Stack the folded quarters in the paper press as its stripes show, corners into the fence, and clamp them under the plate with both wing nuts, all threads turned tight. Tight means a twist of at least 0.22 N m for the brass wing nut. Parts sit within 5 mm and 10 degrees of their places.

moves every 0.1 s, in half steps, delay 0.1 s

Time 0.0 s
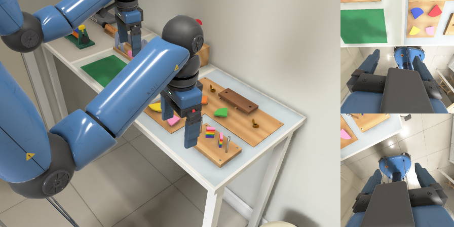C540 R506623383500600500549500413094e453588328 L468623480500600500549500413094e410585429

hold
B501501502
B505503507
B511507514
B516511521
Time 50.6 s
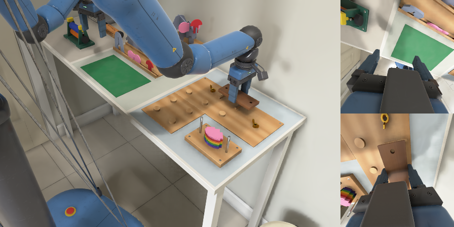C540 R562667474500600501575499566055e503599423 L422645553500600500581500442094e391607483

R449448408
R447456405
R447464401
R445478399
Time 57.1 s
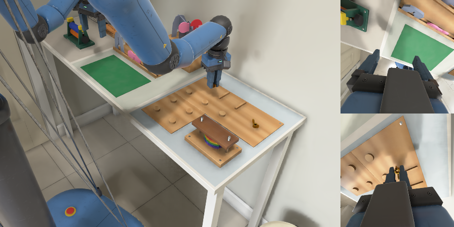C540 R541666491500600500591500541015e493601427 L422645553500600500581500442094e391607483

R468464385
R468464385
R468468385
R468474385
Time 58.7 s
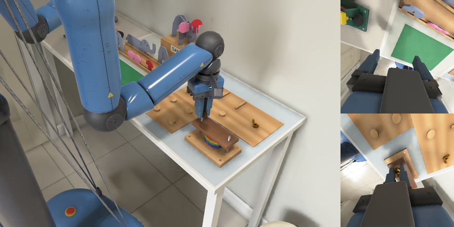C540 R526655435500600500591500541015e464613389 L421645553500600500581500442094e391607483

R500512500
R500510500
R500510500500500500530
hold
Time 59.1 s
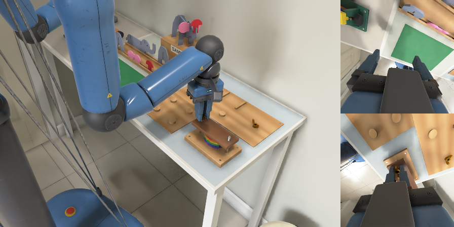C540 R526657435500600500591500541015e463613389 L421645553500600500581500442094e391607483

R500502500
hold
hold
hold
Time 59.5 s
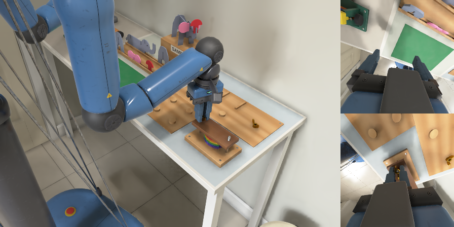C540 R526658435500600500591500541022e463613388 L421645553500600500581500442094e391607483

hold
hold
hold
hold
R508490504
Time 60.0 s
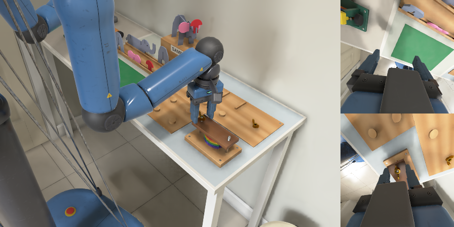C540 R526658435500600500591500541045e463613388 L421645553500600500581500442094e391607483

R514482509502500498500
R507486524
R498496538
R506500538
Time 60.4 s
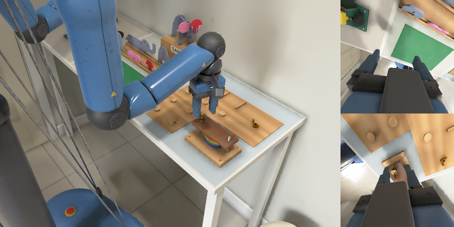C540 R528656439501600500591499541045e465613390 L421645553500600500581500442094e391607483

R517500529
R527498515
R534498500
R537500480500500500500
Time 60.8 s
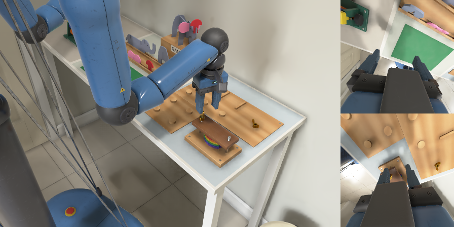C540 R532656444501600500591499541046e470613394 L421645553500600500581500442094e391607482

R532500466
R520500457
R508500454
R492500460
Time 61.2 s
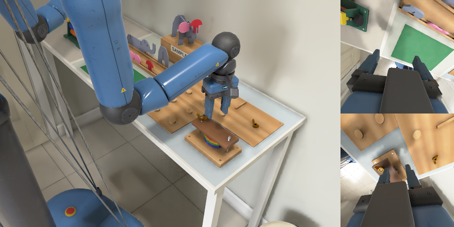C540 R538656437500600500591500541045e472613395 L422645553500600500581500442094e391607483

R481500471
R471500485
R464500502
R465500520
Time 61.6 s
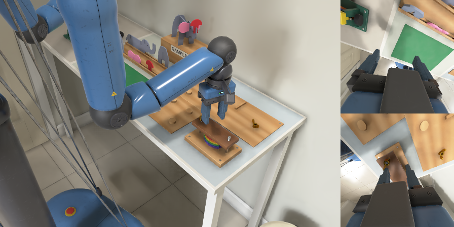C540 R532656432501600500591499541045e466613390 L422645553500600500581500442094e391607483

R468500534
R480500543
R492500546
R508500540
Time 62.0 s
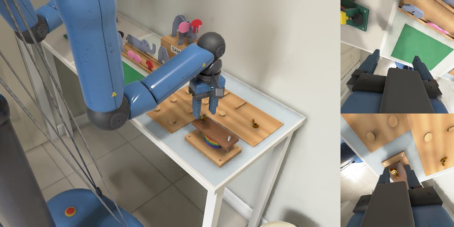C540 R528656441501600500591499541045e467613391 L421645553500600500581500442094e391607482

R521500527
R531500512
R536500496
R535498478
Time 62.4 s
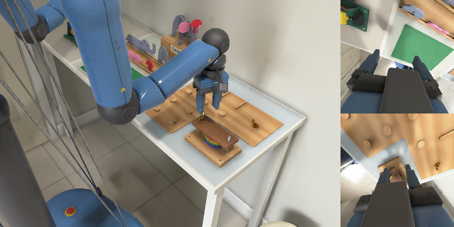C540 R533656444500600500591500541046e472613395 L421645553500600500581500442094e391607483

R528500465
R518500455
R506500454
R490500462
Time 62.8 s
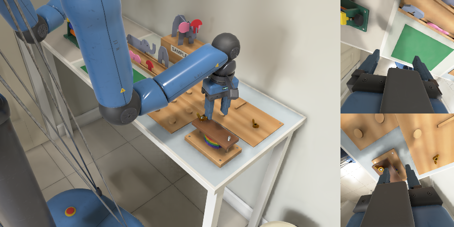C540 R538656436500600500591500541045e471613394 L422645553500600500581500442094e391607483

R477500473
R469500490
R464500506
R465500524
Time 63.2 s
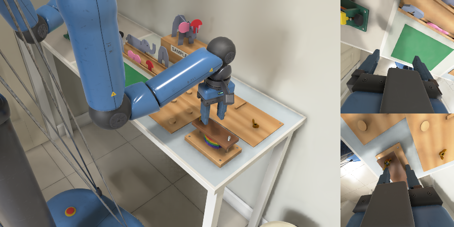C540 R533656432501600500591499541045e466613391 L422645553500600500581500442094e391607483

R470500536
R482500545
R496500546
R512500537
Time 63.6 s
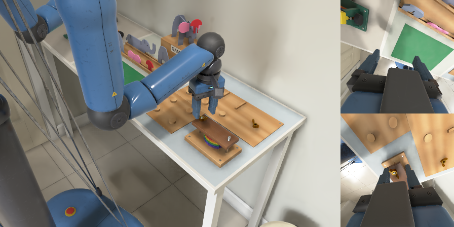C540 R528657441501600500591499541045e467613391 L421645553500600500581500442094e391607482

R523500525
R530500508
R536498492
R533500474
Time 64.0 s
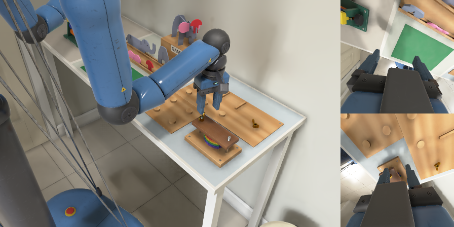C540 R534657443500600500591500541045e472613395 L421645553500600500581500442094e391607483

R526500461
R516500455
R502500456
R486500465
